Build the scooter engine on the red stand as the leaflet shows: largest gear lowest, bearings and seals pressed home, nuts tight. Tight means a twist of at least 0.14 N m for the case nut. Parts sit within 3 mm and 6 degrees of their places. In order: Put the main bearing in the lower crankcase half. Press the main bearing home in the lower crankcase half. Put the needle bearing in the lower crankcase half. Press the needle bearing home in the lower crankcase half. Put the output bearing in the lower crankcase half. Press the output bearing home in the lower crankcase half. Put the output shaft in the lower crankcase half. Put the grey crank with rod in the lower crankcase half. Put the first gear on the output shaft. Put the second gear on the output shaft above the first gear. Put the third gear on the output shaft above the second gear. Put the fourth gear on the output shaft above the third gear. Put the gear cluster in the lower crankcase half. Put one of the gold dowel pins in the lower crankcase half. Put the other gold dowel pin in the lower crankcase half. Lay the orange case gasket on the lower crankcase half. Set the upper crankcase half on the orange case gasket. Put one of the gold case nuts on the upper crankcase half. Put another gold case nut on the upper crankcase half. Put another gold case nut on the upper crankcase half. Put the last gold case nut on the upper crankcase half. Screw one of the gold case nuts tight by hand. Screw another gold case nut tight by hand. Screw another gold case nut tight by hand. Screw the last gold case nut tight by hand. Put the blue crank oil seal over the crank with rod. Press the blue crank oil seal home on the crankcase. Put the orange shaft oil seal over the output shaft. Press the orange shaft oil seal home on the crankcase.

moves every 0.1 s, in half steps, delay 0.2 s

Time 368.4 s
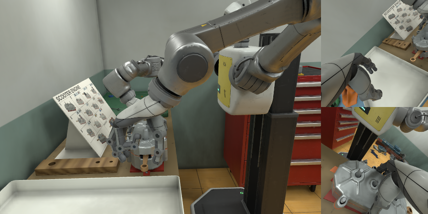C517 R485585460499600498600501490103t507479628i522619630m507622630r489625625e491531541 L488556360500600500596500474058t513486634i526412635m507412635r489456571e593476371

R503486505500500500500r500499501
R502476504r500498501
R502466501
R502456501
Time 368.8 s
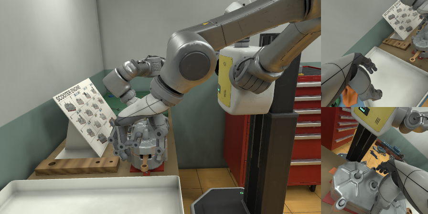C517 R486584461500600498599500490103t507477626i524626626m506626627r489628622e491530541 L489555361500600500596500474058t513486634i526412635m507412635r489456571e593475371

R503450503
R503458503
R503480503
hold
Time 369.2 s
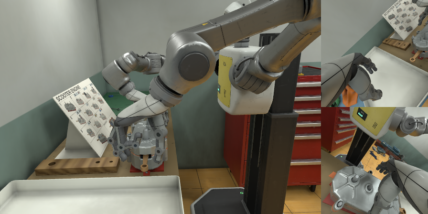C517 R486575461500600498599500490103t507477626i525626626m506626627r489627623e491526541 L489555360500600500596500474058t513486634i526412635m507412635r489456571e593475371

hold
hold
R503498503
Rt500500501i499498502m500493501r500498501
